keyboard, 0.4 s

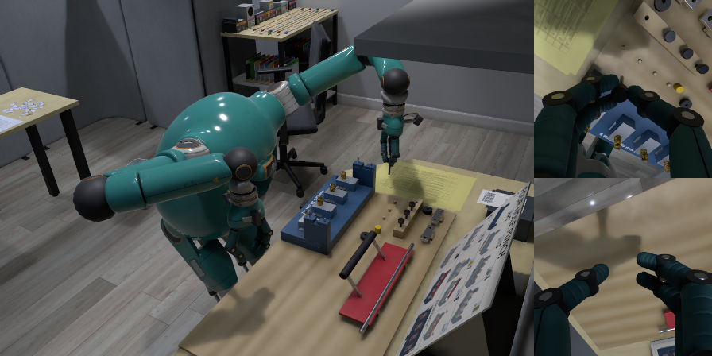R -91 708 845, -1 100 0, 77 1 63, 28, tips 0 -23 145, 12 22 146, -12 21 146. L 309 686 1195, 1 100 0, 2 0 -100, 7, tips 0 12 145, 12 -12 147, -12 -13 146. Base. Camera 852, -4 52 86, 100 7 0

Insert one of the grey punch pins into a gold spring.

L> a76 w37 x7
